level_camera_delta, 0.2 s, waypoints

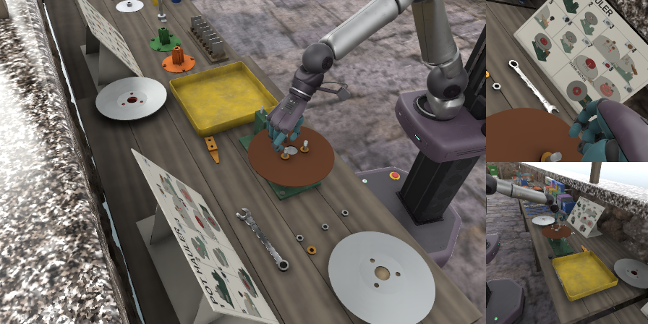R 120 738 748, -2 100 -1, -67 -2 -74, 20, tips 17 22 106, 17 71 108, 6 43 74, -10 40 66, -21 39 60. Base. Camera 1674, 1 73 68, 100 -1 0

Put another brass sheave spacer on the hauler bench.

R499507501500500500499t500500500i500500500m500500499l500500499 B500500500
